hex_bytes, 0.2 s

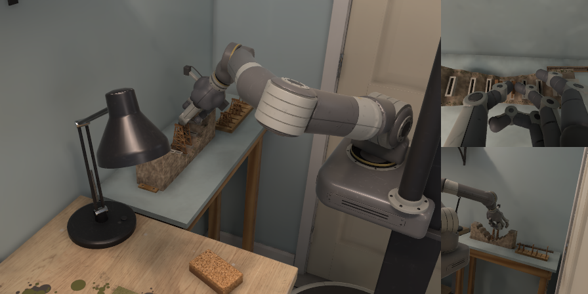R -87 699 1302, -53 80 28, 43 -3 90, 1, tips 0 -14 176, 30 51 178, 0 10 177, -30 -25 119. Base. Camera 1686, 1 52 85, 100 -3 0

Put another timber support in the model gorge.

80880481A7FE7F17F9FFF800800800800800800800800800800800800800800800
